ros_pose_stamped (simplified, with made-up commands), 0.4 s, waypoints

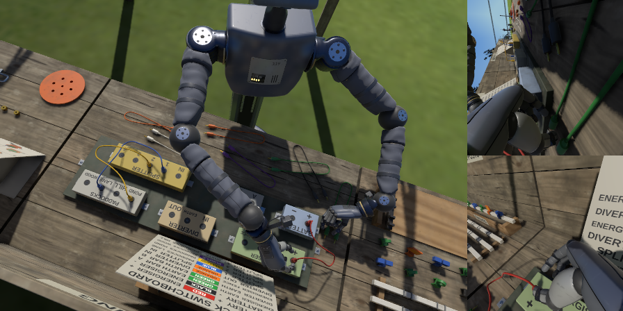R 728 78 152, -3 70 -72, 100 0 -5, 16, tips 15 25 125, 15 69 126, 6 43 74, -10 40 66, -22 39 59. L 611 273 22, 66 -35 -67, 46 89 -1, 16, tips 15 -25 125, 15 -69 125, 6 -43 74, -10 -41 66, -22 -39 59. Base. Camera 812 -189 1081, -43 8 -90, 1 100 9
right_pose: {position: {x: 0.7276, y: 0.0781, z: 0.1516}, orientation: {x: -0.662, y: -0.648, z: -0.249, w: 0.281}}
right_gripper: {position: 0.0158}
right_thumb: {thumb_x: 0.0153, thumb_y: 0.0252, thumb_z: 0.1247}
right_index: {index_x: 0.0154, index_y: 0.0686, index_z: 0.1257}
right_middle: {middle_x: 0.0064, middle_y: 0.0434, middle_z: 0.0739}
right_ring: {ring_x: -0.0096, ring_y: 0.0399, ring_z: 0.0657}
right_little: {little_x: -0.0216, little_y: 0.0395, little_z: 0.0593}
left_pose: {position: {x: 0.6109, y: 0.2728, z: 0.0223}, orientation: {x: 0.216, y: 0.888, z: -0.099, w: 0.394}}
left_gripper: {position: 0.0162}
left_thumb: {thumb_x: 0.0154, thumb_y: -0.0249, thumb_z: 0.1246}
left_index: {index_x: 0.0151, index_y: -0.0690, index_z: 0.1254}
left_middle: {middle_x: 0.0064, middle_y: -0.0432, middle_z: 0.0738}
left_ring: {ring_x: -0.0097, ring_y: -0.0405, ring_z: 0.0662}
left_little: {little_x: -0.0215, little_y: -0.0394, little_z: 0.0592}
base: {forward: 0.0000, left: 0.0000, turn_left: 0.000}

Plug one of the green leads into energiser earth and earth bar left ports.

right_pose: {position: {x: 0.7271, y: 0.0780, z: 0.1518}, orientation: {x: -0.662, y: -0.648, z: -0.250, w: 0.281}}
right_gripper: {position: 0.0156}
right_thumb: {thumb_x: 0.0155, thumb_y: 0.0253, thumb_z: 0.1247}
right_index: {index_x: 0.0150, index_y: 0.0689, index_z: 0.1251}
right_middle: {middle_x: 0.0063, middle_y: 0.0435, middle_z: 0.0742}
right_ring: {ring_x: -0.0096, ring_y: 0.0398, ring_z: 0.0657}
right_little: {little_x: -0.0207, little_y: 0.0395, little_z: 0.0590}
left_pose: {position: {x: 0.6104, y: 0.2728, z: 0.0109}, orientation: {x: 0.216, y: 0.888, z: -0.098, w: 0.394}}
left_gripper: {position: 0.0155}
left_thumb: {thumb_x: 0.0153, thumb_y: -0.0246, thumb_z: 0.1241}
left_index: {index_x: 0.0151, index_y: -0.0691, index_z: 0.1255}
left_middle: {middle_x: 0.0063, middle_y: -0.0429, middle_z: 0.0736}
left_ring: {ring_x: -0.0097, ring_y: -0.0406, ring_z: 0.0660}
left_little: {little_x: -0.0213, little_y: -0.0393, little_z: 0.0589}
base: {forward: -0.0001, left: 0.0000, turn_left: 0.000}
